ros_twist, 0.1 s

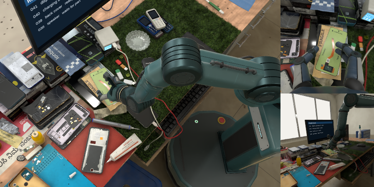R 615 -130 70, 49 -56 -67, -67 -73 12, 39, tips 0 -28 122, 10 26 123, -10 26 123. Camera 601 328 955, -12 -43 -89, -99 7 10

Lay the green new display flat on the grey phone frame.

twist: {linear: {x: -0.005, y: -0.022, z: 0.041}, angular: {x: 0.00, y: 0.00, z: -0.35}}
gripper: {position: 0.053}
thumb: {thumb_x: 0.000, thumb_y: -0.097, thumb_z: 0.000}
index: {index_x: 0.000, index_y: 0.096, index_z: 0.000}
middle: {middle_x: 0.000, middle_y: 0.080, middle_z: 0.000}
